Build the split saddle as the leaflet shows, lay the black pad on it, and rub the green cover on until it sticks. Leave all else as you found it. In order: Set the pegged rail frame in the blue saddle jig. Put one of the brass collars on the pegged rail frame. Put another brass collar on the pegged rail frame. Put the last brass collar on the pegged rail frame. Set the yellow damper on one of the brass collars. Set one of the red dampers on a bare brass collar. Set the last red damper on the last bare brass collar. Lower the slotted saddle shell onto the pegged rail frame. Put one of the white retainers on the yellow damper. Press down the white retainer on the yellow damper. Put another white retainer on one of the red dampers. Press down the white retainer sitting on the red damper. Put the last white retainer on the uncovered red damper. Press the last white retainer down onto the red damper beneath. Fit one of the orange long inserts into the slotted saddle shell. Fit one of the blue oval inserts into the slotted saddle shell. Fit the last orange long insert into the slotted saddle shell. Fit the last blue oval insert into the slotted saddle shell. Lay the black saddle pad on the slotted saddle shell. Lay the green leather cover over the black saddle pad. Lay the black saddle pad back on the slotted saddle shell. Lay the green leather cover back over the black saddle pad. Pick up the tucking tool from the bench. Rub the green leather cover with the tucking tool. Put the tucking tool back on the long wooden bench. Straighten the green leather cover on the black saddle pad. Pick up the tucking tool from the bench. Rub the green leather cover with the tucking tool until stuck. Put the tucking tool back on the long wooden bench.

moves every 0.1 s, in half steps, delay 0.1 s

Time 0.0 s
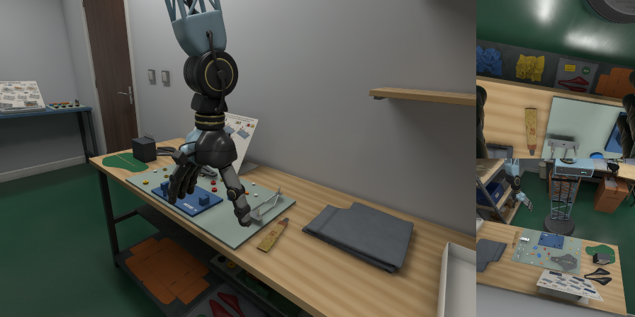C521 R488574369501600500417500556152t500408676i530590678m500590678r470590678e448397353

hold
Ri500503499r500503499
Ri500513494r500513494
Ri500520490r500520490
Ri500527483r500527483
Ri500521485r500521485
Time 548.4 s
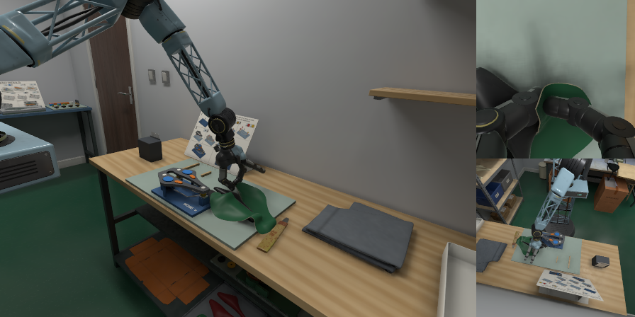C521 R504614476521597515580474554000t500480679i530624657m500497663r470625657e422453457

hold
Rt500505497m500495499
Rt500496497m500513507
hold
Rt500497498m500514507
Rm500514506
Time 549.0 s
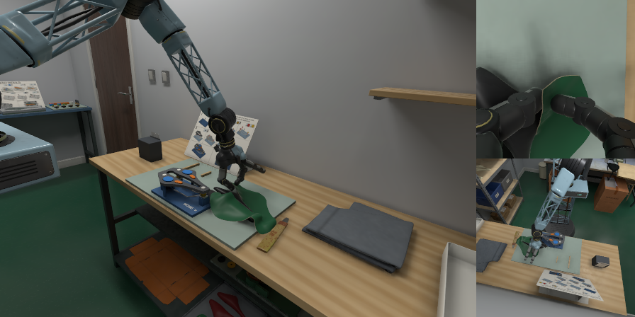C521 R504614476521597515580474554008t500477676i530624657m500508669r470625657e422453457

R500500500499500497500m500515506
Rm500515505
R500500500500500500500m500515504
Rm500516504
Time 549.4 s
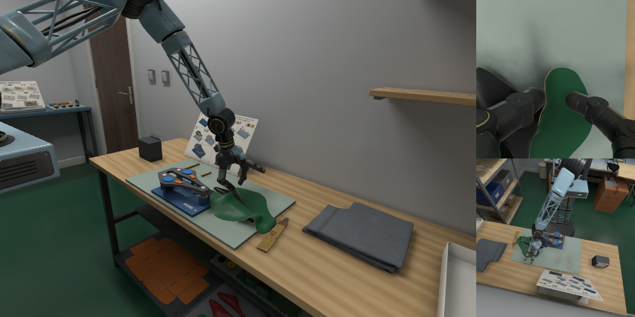C521 R504615476522596515580473554027t500475676i530624657m500526676r470625657e422453457

Rm500515502
Rm500513501
Rm500511500
hold
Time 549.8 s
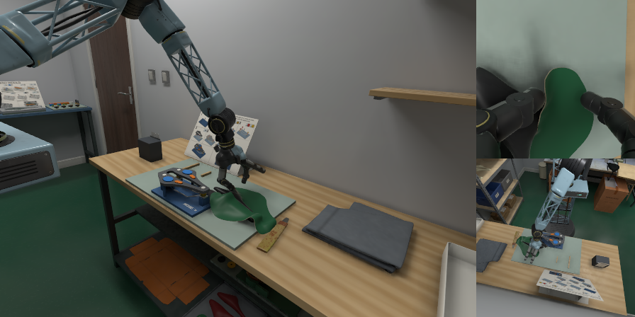C521 R504615476522596515580474554044t500475676i530624657m500543678r470625657e422453457

R499498502
R492498505
R485498509
R479498515
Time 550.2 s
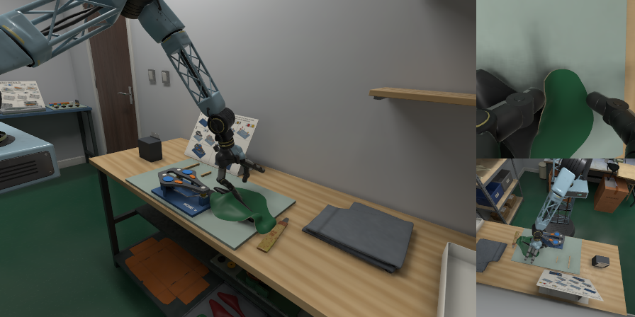C521 R502614477522596515580474554048t500475676i530624657m500546678r470625657e421453458

R475492520499498502500
R474482526496494507500
R471472531494490510500
R475458532490486512500
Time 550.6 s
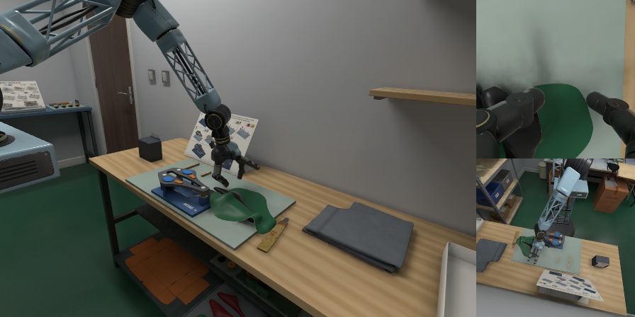C521 R496611483517598513579478558048t500475676i530624657m500546678r470625657e414452462

R481444526489484514500e450500527
R489440517488484516500
R496444510487484513500
R502454504488486511500
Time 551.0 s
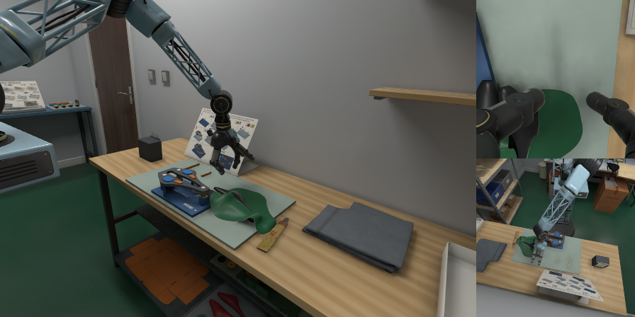C521 R493599487507600506572491568048t500475676i530624657m500546678r470625657e405451466

R503464502489490510500
R502474501492494509500
R502482501493494507500
R503490499
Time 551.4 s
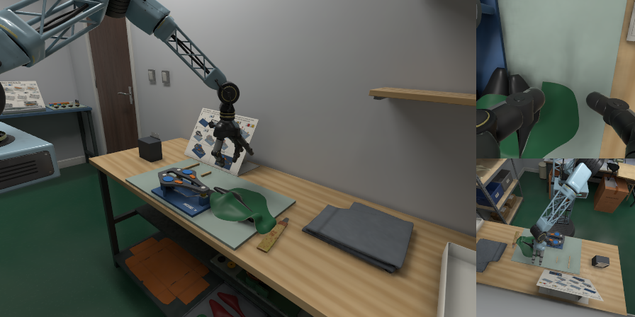C521 R493593487500600500568500573048t500475676i530624657m500546678r470625657e405452466

hold
R498500499
hold
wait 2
Rt500481501m500516500
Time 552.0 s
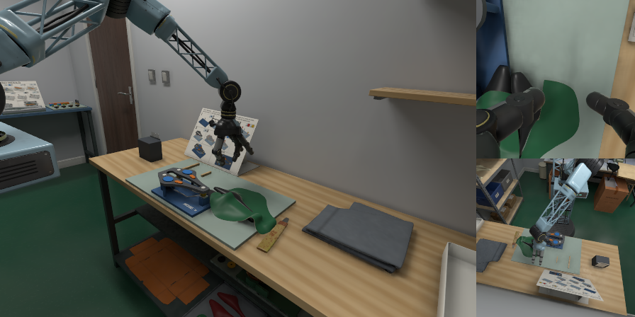C521 R493592487500600500568501573048t500475676i530624657m500546678r470625657e405452466

Rt500475503m500515500
Rt500475502m500517499
Rt500477500m500517498
Rt500481500m500517497
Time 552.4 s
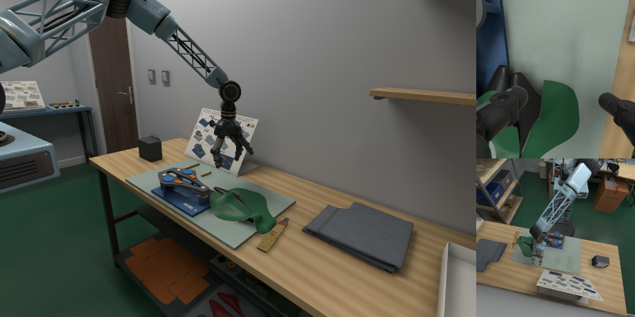C521 R493592487500600500568501573094t500449678i530624657m500566678r470625657e405452466

Rt500486500m500517497
Rt500490501m500516496
Rt500491500m500515495
Rt500492500m500513496
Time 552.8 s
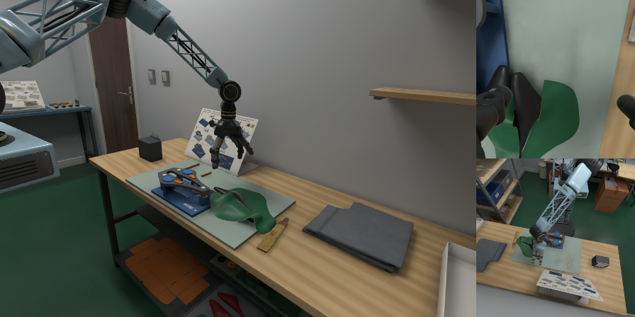C521 R493592487500600500568501573129t500435679i530624657m500587673r470625657e405452466

Rt500492500m500509497
Rt500493500m500507498
Rt500493500m500506499
R501504498t500492499m500505499
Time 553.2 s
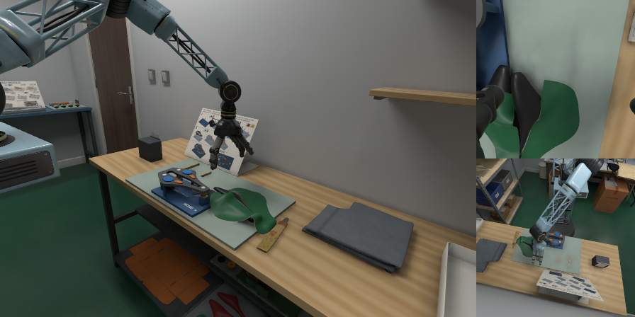C521 R493592487500600500568501573149t500426679i530624657m500598670r470625657e405452466

R507526488t500491499m500505499
R513554475t500490498m500505498e526530507
R509578468t500490498m500505498e534540510
R501582468m500505498e533540507
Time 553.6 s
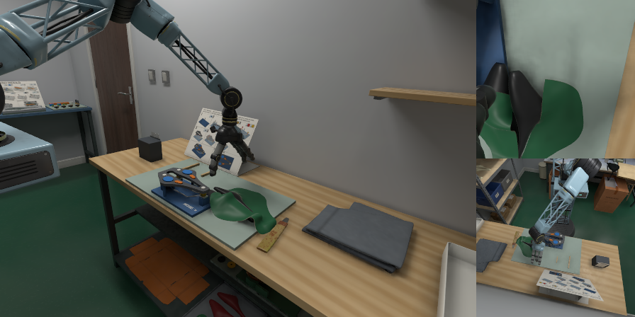C521 R495603483499600499568501573152t500415677i530624657m500604668r470625657e410457467

R500552478500500500500m500505498
R501516491m500505498
Rm500504498
Rm500504498
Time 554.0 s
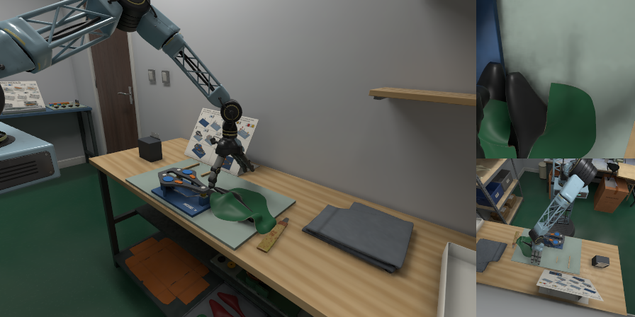C521 R495609480499600499568501573152t500411676i530624657m500610666r470625657e413460468

R498504499m500504498
R497516493m500504498
R495528490m500504498
R496528491m500504498
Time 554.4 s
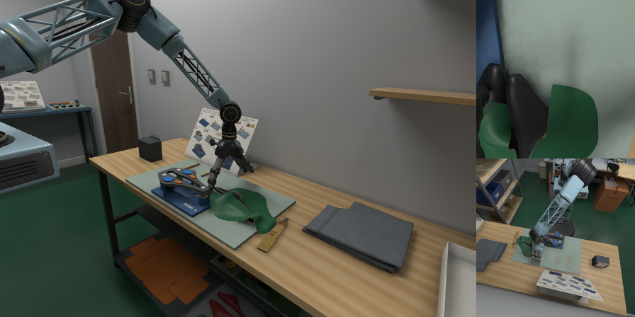C521 R494613479499600499568501573152t500411676i530624657m500616663r470625657e414462468

R499522494m500504497
R499516497m500505497
R498516499m500505497
R498514499m500504497
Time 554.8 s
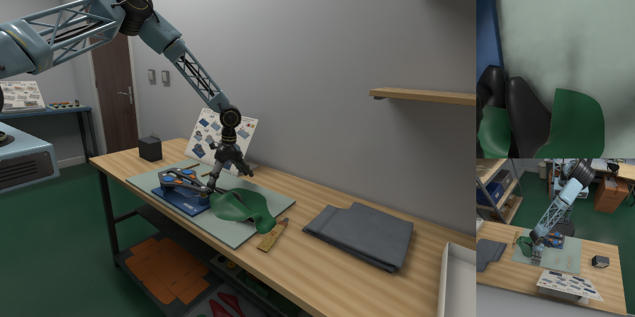C521 R494615478498600498568503573152t500410676i530624657m500623659r470625657e415464469

hold
R499512497m500503497
hold
hold
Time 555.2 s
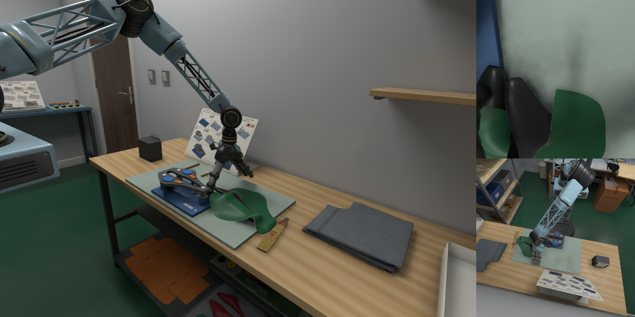C521 R494615478497600497568504573152t500410675i530624657m500623659r470625657e415465469

R500510500t500502501
R504512505
R508512510
R513512513
R517512518t500504502
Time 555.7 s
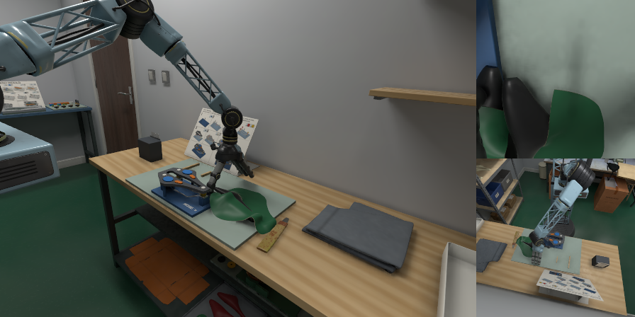C521 R495616480497600497568504573152t500406673i530624657m500623658r470625657e415467470

R520512520t500505502
R524512522t500506503
R524510522t500508504
R522508518t500510506e506508502
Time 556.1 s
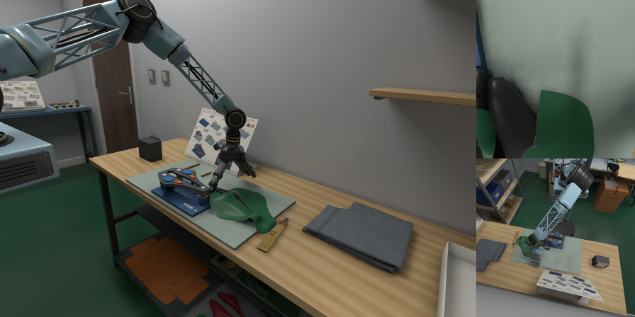C521 R499617483497600496568505573152t500395668i530624657m500623658r470625657e417470470

R512510510
Rt500512507
hold
hold
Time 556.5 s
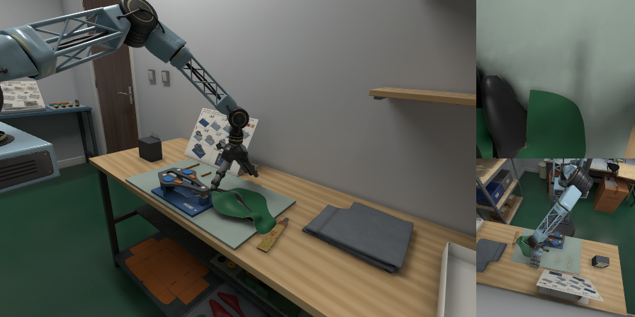C521 R500617484496600496569505573152t500394668i530624657m500623658r470625657e417472471

hold
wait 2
R498498499
R494484494
R487476487
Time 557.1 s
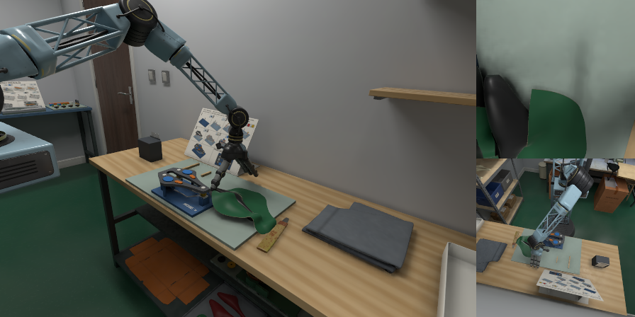C521 R500615484497600497568504573152t500399671i530624657m500623658r470625657e416469471

R481474481
R473482476
R467492474
R471508479
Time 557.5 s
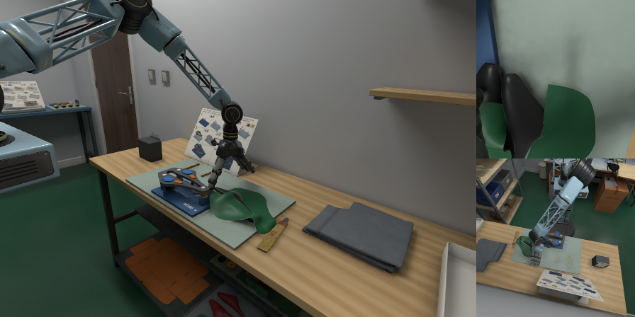C521 R494612479499600499568501573152t500406674i530624657m500623658r470625657e413461468

R481518488
R490524494
R497520498
R500512500
